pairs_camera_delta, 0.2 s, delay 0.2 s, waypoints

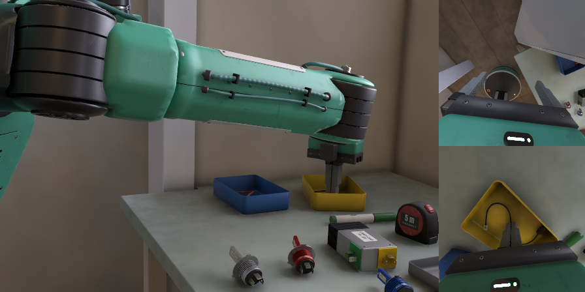R 250 100 1203, -2 98 19, 81 13 -57, 1. L -225 -157 1163, -2 98 19, 96 8 -27, 110. Camera 345, 2 -98 -19

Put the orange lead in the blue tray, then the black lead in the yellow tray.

R: position x=+0 y=+0 z=+1 rotation rx=+0.0 ry=-0.5 rz=-0.2 grip=+18 | L: position x=+0 y=+0 z=+0 rotation rx=+0.1 ry=+0.0 rz=-0.1
